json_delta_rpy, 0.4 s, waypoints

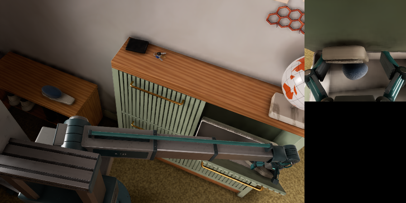R 212 -868 774, 1 16 -99, 8 98 16, 96. Base. Camera -367 -332 2031, 58 6 -81, 17 -98 5

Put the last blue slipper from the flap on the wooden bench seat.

{"arm": {"position": {"x": 26.9, "y": 9.4, "z": -24.8}, "rotation": {"roll": 0.8, "pitch": 0.4, "yaw": 0.0}}}
